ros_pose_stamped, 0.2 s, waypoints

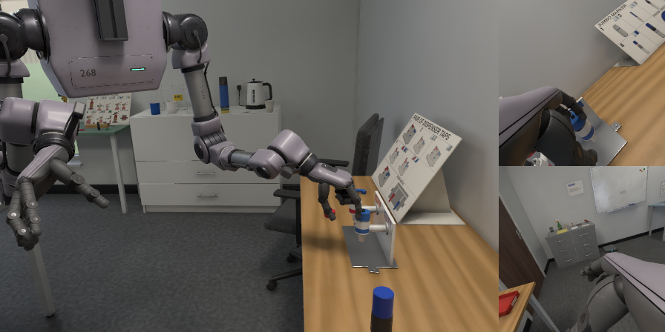R 457 -215 291, 69 29 -67, 38 -93 -2, 96, tips 15 -12 123, 26 105 124, 5 106 125, -16 106 122, -40 102 103. L 491 386 121, 23 13 -96, -81 -52 -26, 30, tips 15 -17 124, 24 -81 126, 5 -43 74, -11 -40 66, -27 -38 60. Base. Camera 1054 -286 525, -78 54 -30, 58 81 -5
right_pose: {position: {x: 0.4573, y: -0.2149, z: 0.2910}, orientation: {x: -0.897, y: -0.170, z: -0.398, w: 0.087}}
right_gripper: {position: 0.0960}
right_thumb: {thumb_x: 0.0150, thumb_y: -0.0120, thumb_z: 0.1231}
right_index: {index_x: 0.0259, index_y: 0.1054, index_z: 0.1244}
right_middle: {middle_x: 0.0050, middle_y: 0.1063, middle_z: 0.1253}
right_ring: {ring_x: -0.0161, ring_y: 0.1062, ring_z: 0.1217}
right_little: {little_x: -0.0397, little_y: 0.1020, little_z: 0.1032}
left_pose: {position: {x: 0.4908, y: 0.3860, z: 0.1214}, orientation: {x: -0.868, y: 0.478, z: -0.072, w: 0.113}}
left_gripper: {position: 0.0295}
left_thumb: {thumb_x: 0.0148, thumb_y: -0.0175, thumb_z: 0.1243}
left_index: {index_x: 0.0235, index_y: -0.0808, index_z: 0.1260}
left_middle: {middle_x: 0.0050, middle_y: -0.0432, middle_z: 0.0740}
left_ring: {ring_x: -0.0113, ring_y: -0.0402, ring_z: 0.0658}
left_little: {little_x: -0.0271, little_y: -0.0378, little_z: 0.0596}
base: {forward: 0.0000, left: 0.0000, turn_left: 0.000}

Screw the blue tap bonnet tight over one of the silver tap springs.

right_pose: {position: {x: 0.4554, y: -0.2113, z: 0.2894}, orientation: {x: -0.897, y: -0.170, z: -0.398, w: 0.089}}
left_pose: {position: {x: 0.4802, y: 0.4171, z: 0.1188}, orientation: {x: -0.881, y: 0.456, z: -0.060, w: 0.115}}
left_gripper: {position: 0.0251}
left_thumb: {thumb_x: 0.0148, thumb_y: -0.0176, thumb_z: 0.1243}
left_index: {index_x: 0.0223, index_y: -0.0728, index_z: 0.1259}
left_middle: {middle_x: 0.0050, middle_y: -0.0434, middle_z: 0.0737}
left_ring: {ring_x: -0.0115, ring_y: -0.0401, ring_z: 0.0655}
base: {forward: -0.0002, left: 0.0000, turn_left: 0.002}
